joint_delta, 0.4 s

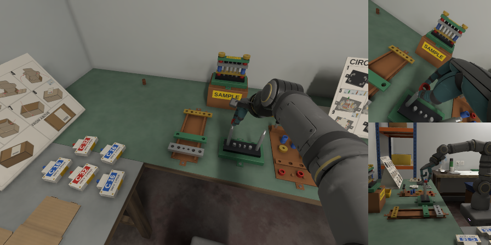R joints 0 -9 8 109 12 41 8, 469 113 955, 0 27 -96, 100 -1 0, 6, tips 13 26 105, 13 52 106, 6 37 54. Torso joints 368. Base. Camera 20 178 1345, 71 17 -69, 23 -97 0

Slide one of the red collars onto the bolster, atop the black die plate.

R499502501507502491500494t500507498i501493498m500500500 B500500500
